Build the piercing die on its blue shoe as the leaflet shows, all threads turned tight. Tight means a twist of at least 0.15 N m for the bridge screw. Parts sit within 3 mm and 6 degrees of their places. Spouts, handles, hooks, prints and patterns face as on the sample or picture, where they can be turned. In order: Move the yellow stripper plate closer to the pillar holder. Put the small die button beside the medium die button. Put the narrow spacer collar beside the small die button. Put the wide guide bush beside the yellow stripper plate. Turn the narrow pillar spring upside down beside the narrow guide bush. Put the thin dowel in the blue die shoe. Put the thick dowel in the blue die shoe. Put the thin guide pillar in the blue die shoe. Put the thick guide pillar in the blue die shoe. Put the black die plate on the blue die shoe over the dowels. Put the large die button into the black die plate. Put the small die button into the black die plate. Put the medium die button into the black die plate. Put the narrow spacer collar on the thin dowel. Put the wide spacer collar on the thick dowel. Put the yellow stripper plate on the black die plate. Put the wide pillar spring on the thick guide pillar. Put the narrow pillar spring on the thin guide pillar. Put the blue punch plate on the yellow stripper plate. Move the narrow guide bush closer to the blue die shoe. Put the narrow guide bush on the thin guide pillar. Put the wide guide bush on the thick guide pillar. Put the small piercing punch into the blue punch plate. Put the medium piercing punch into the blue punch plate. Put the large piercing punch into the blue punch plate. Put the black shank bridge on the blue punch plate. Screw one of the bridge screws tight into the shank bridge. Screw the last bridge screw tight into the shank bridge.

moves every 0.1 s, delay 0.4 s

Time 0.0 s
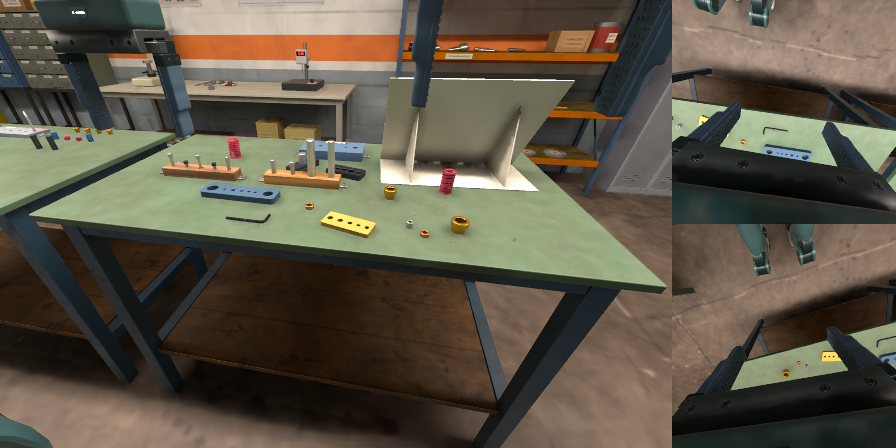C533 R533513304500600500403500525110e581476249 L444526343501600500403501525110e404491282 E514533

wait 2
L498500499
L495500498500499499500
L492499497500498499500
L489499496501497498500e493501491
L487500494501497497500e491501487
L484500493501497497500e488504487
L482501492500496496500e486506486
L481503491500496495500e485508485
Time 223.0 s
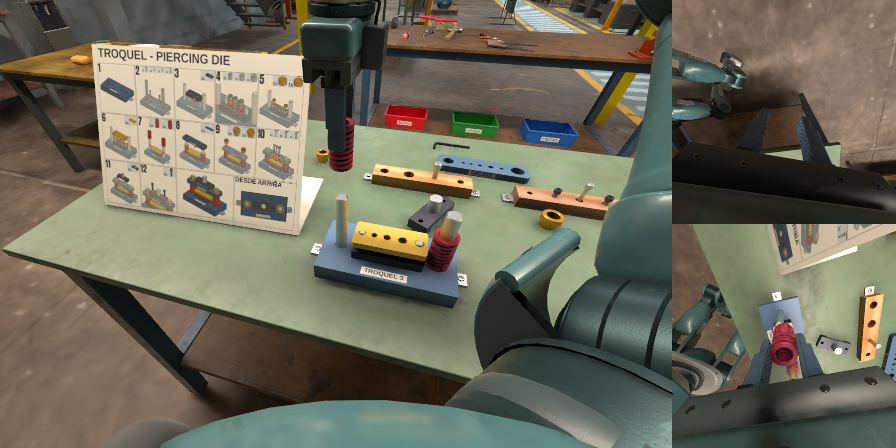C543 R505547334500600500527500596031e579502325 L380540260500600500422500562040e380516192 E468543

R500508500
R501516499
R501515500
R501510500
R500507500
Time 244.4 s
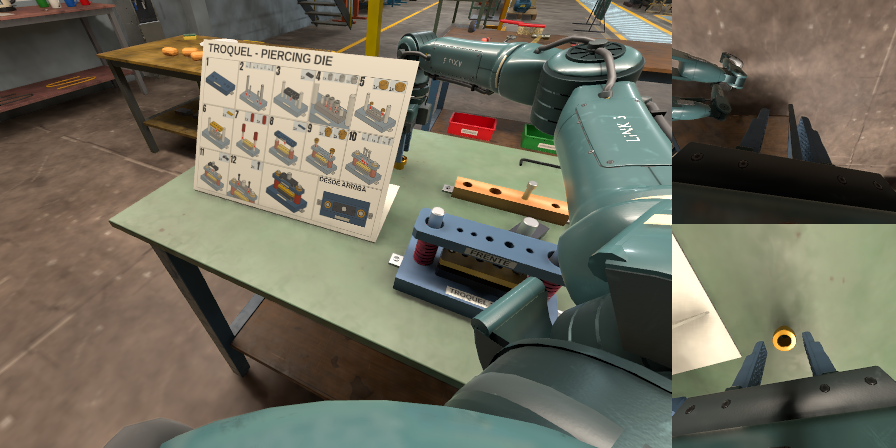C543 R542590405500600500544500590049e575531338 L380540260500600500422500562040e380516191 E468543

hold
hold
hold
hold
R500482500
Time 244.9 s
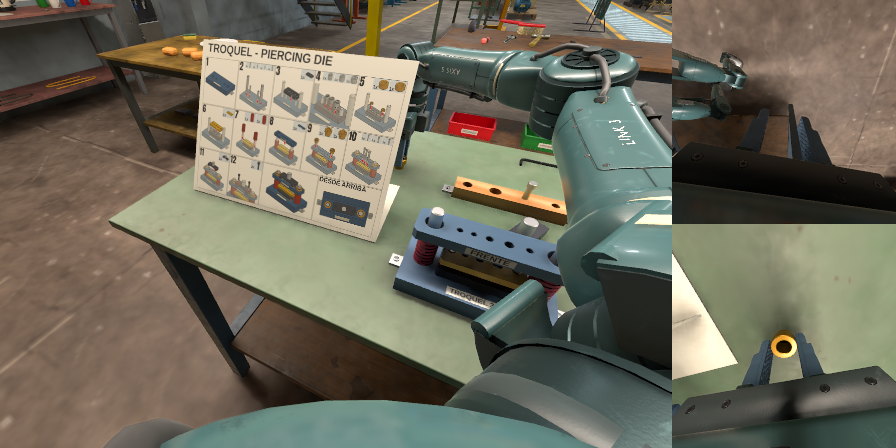C543 R542593405500600500544500590032e575532338 L380540260500600500422500562040e380516191 E468543

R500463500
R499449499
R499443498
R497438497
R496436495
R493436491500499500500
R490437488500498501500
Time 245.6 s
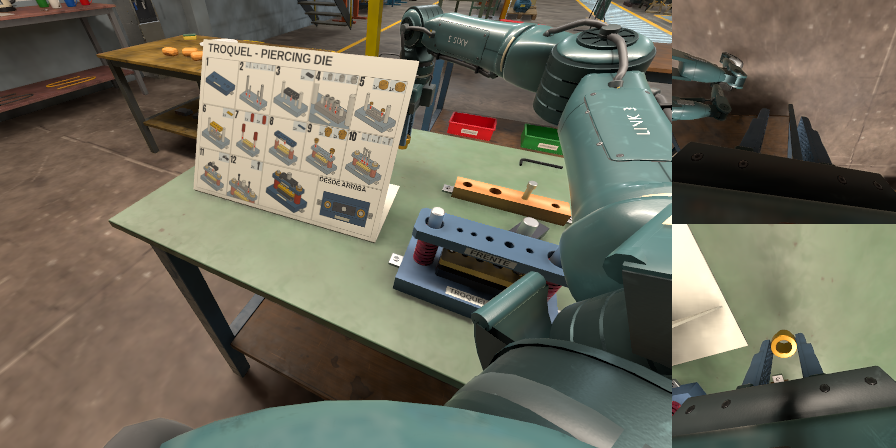C543 R542569405500600500544500590032e574525337 L380540260500600500422500562040e380516191 E468543

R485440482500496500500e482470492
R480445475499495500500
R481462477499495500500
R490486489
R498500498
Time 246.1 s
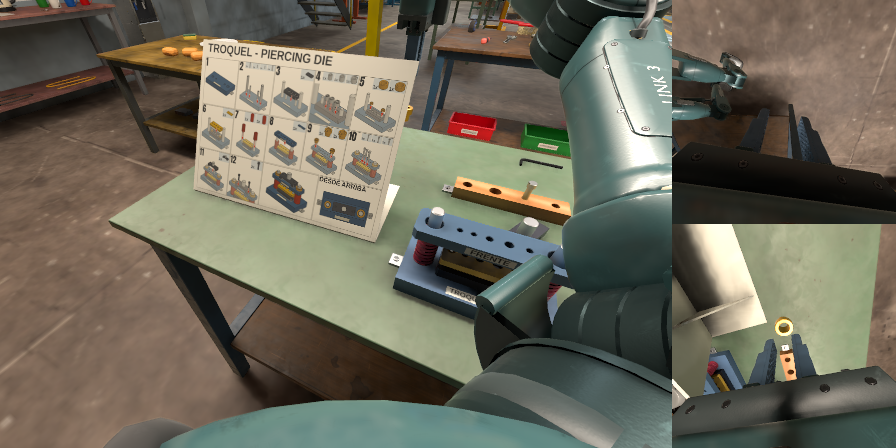C543 R536535398500600501540500592022e565510334 L380540260500600500422500562040e380516191 E468543

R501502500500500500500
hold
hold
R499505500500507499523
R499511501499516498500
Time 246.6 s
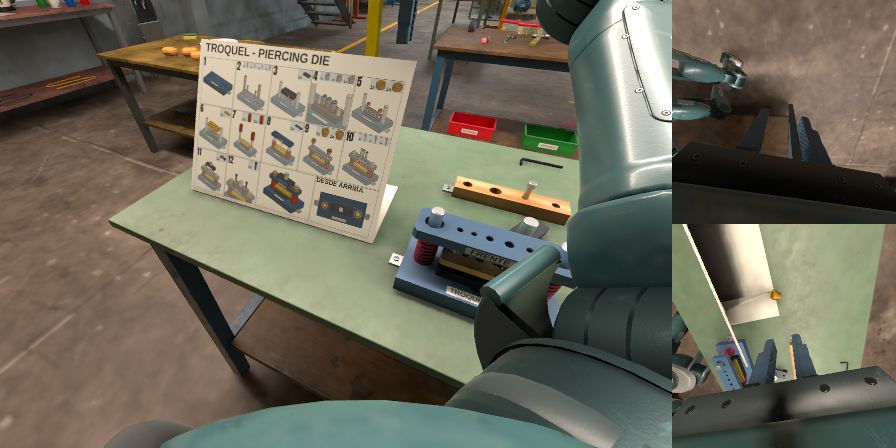C543 R532528393500600500537500593022e563505332 L380540260500600500422500562040e380516191 E468543

R499515501498524497500
R498517501497530496500
R497518500497534496500
R497519500496535496500
R497519500496535497500
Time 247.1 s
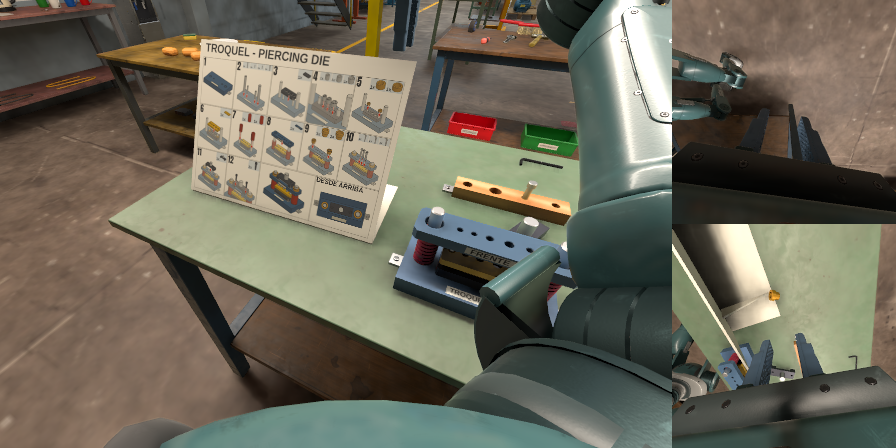C543 R532532393502600498556500583041e564506333 L380540260500600500422500562040e380516191 E468543

R496520500495536498500
R496520500495536498500
R496521500495535499500
R495521500495535500500
R496522501495536500500
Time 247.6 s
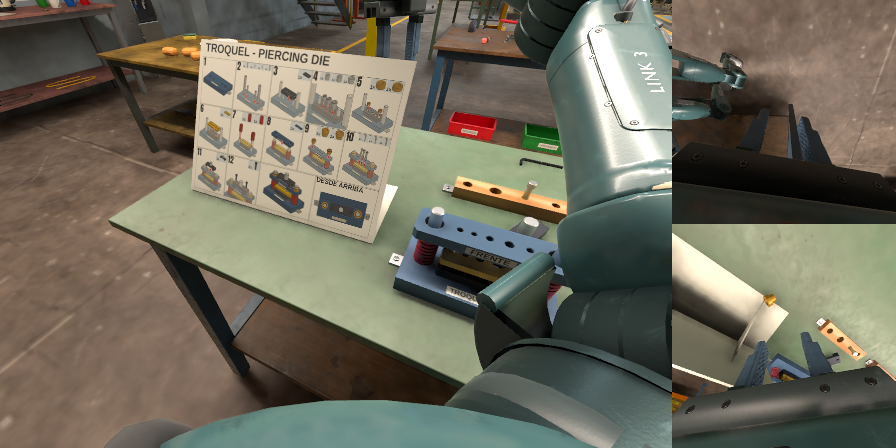C543 R530543393503599488595501530045e560511336 L380540260500600500422500562040e380516192 E468543

R496524501495536501500
R495527501496535502500e517509500
R495531501496535502500
R495536502496534502500
R495543502497528503500
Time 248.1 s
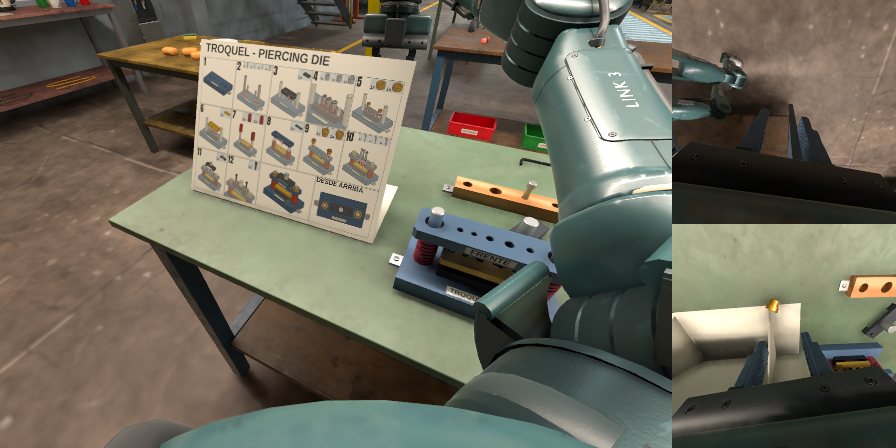C543 R527555393491597479593500463045e562518338 L380540260500600500422500562040e380516191 E468543

R497547502498520502500
R499540501499510501500
R500529500
R500515500
R500505500
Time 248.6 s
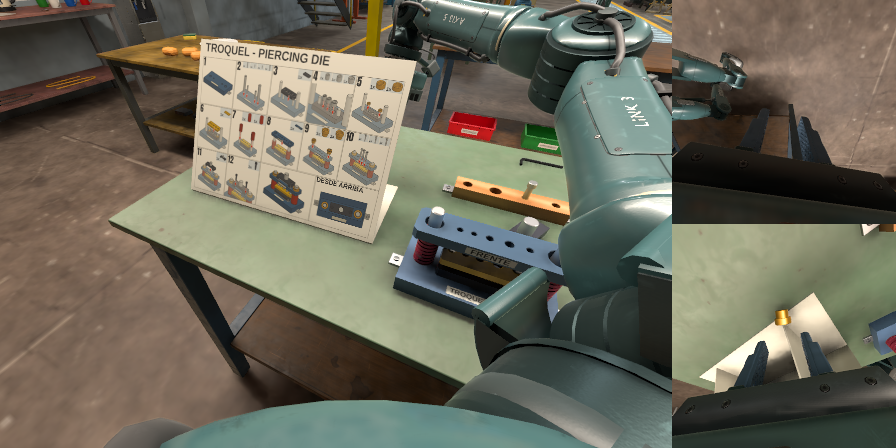C543 R525576394476595481560500420045e573526338 L380540260500600500422500562040e380516192 E468543

hold
hold
R494508494501500499500
R489516489501499499500
R489521490501499499500
R491522494
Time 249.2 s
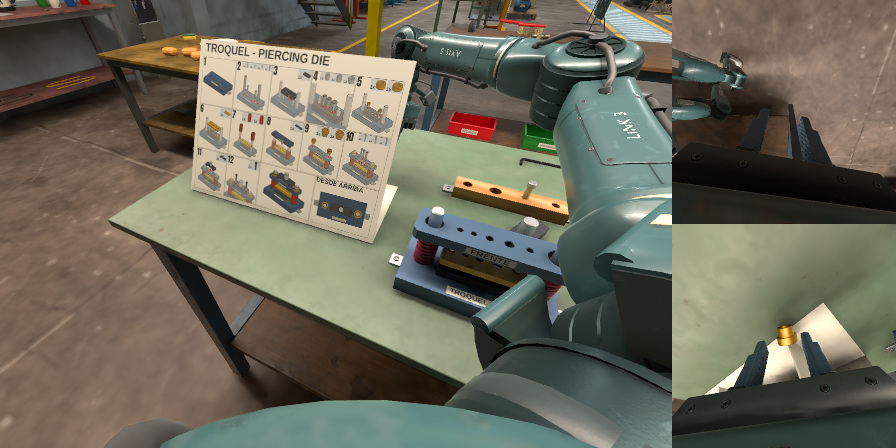C543 R525584394475595482558500418045e574529338 L380540260500600500422500562040e380516192 E468543

R495514496
R498504498
hold
R500499500500500500477
R500500500
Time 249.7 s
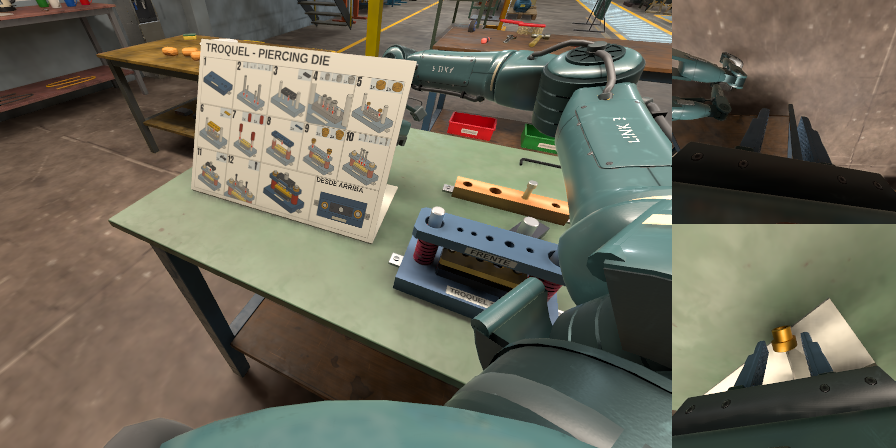C543 R520594390476596483559500419045e575532338 L380540260500600500422500562040e380516191 E468543

R499501500
hold
hold
hold
hold
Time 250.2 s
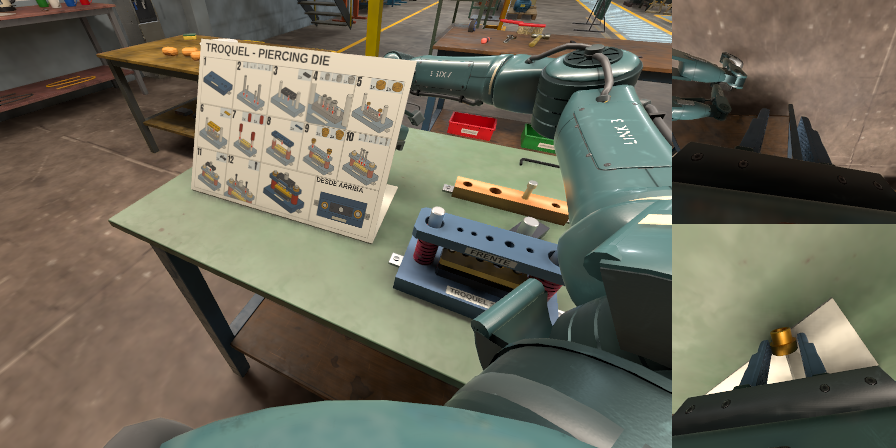C543 R520594390476596483558500419032e575532338 L380540260500600500422500562040e380516192 E468543

hold
R508491504
R517481507
R529471505498500502500
R540467499497500504500
R546468490496500506500
R548471480495500507500
R546474471494500507500
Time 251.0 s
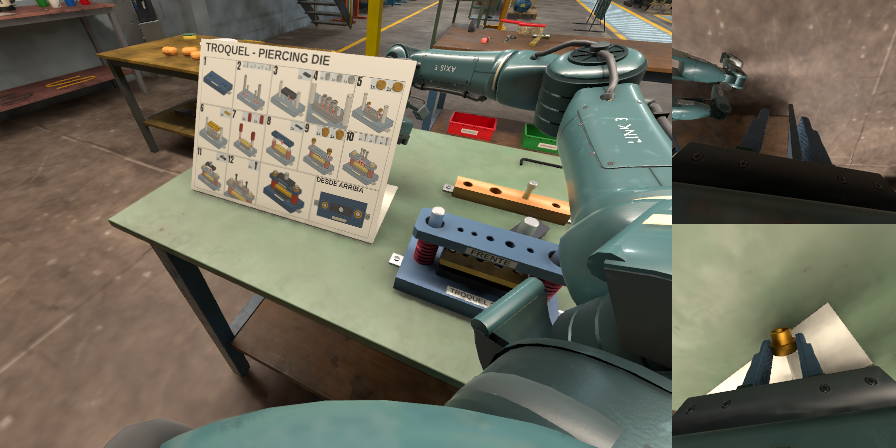C543 R525589392476596483559500419031e578530336 L380540260500600500422500562040e380516191 E468543

R543478465494500507500
R536484463495500506500
R528488463496500504500
R518493469498500502500
R509497477499499502500
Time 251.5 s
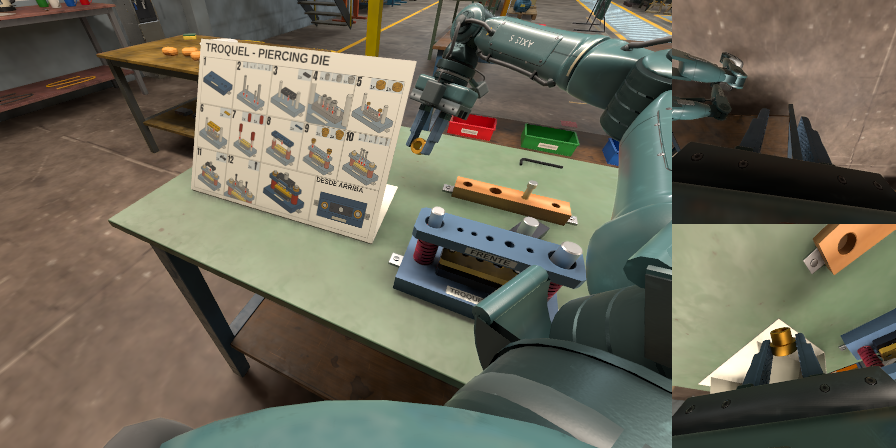C543 R550572382465590475558500419031e599531324 L380540260500600500422500562040e380516191 E468543

R503499487
R501499496499500500500
hold
hold
B500500499
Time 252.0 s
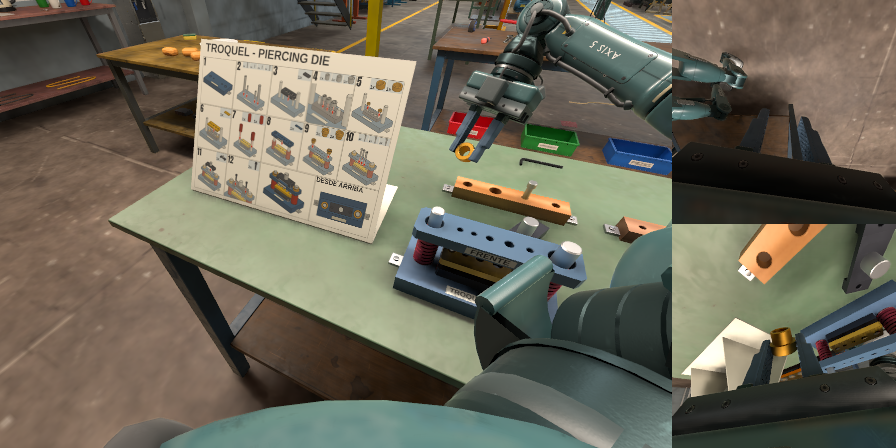C543 R561568366459587471558501419031e610538313 L380540260500600500422500562040e380516192 E468543

B499499493
B496496481
B494493467
B491491454
B489489444
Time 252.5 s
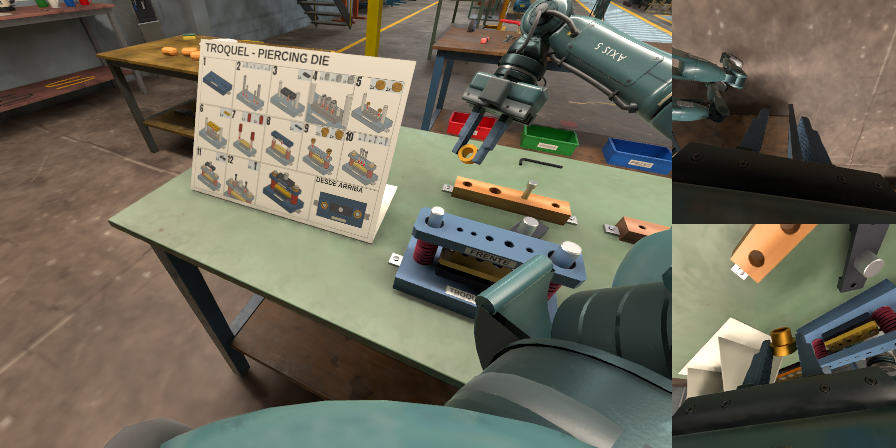C543 R561567366459587471558500419031e610538313 L380540260500600500422500562040e380516192 E468543

B488487436
B487487431
B486486427
B485486427
B486487430
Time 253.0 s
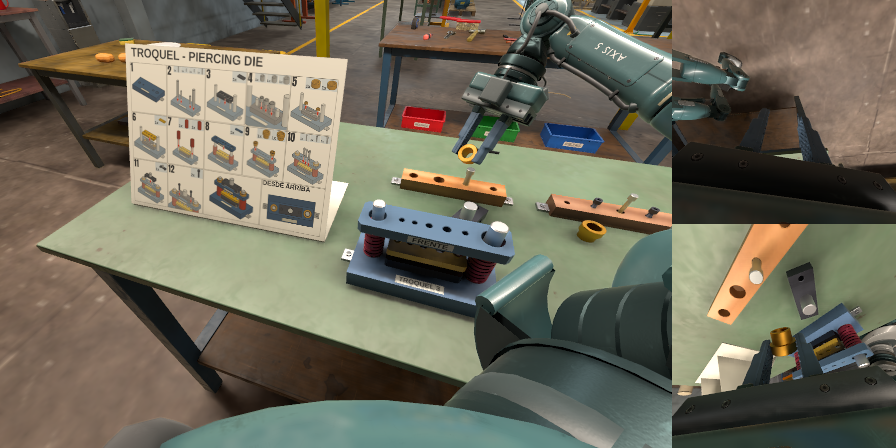C543 R561567366459587471558500419031e610538313 L380540260500600500422500562040e380516192 E468543

B487488435
B489489442
B491491452
B493493463
B496495476
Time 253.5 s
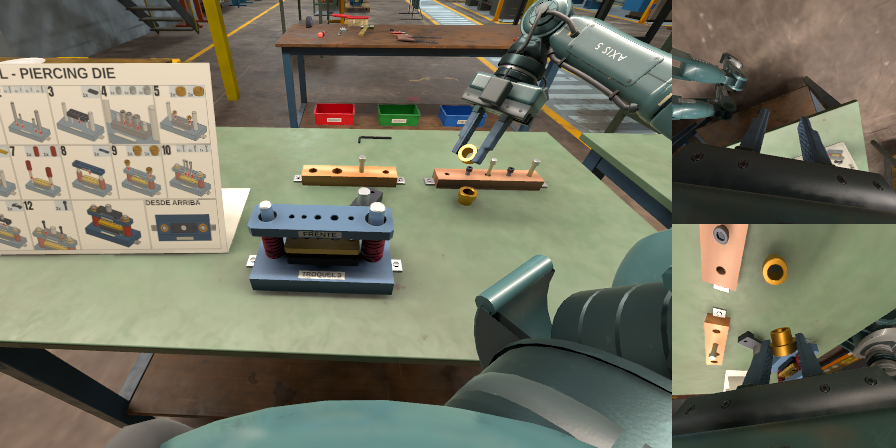C543 R561568366459586471558500419031e610538313 L380540260500600500422500562040e380516192 E468543

B499498490
R499500500
hold
hold
hold
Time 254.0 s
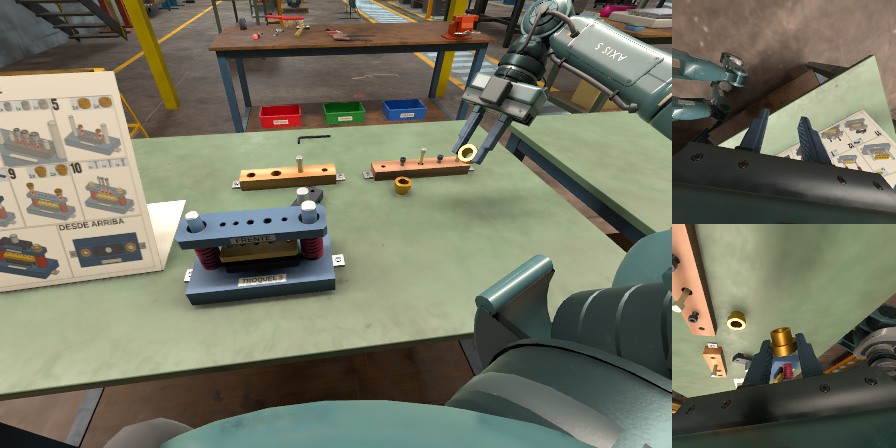C543 R561568366459586471558500419031e610538313 L379540260500600500422500562040e380516192 E468543

hold
hold
R492497494499499502500
R482495487497497504500
R471499479494494507500
R461505472492491510500
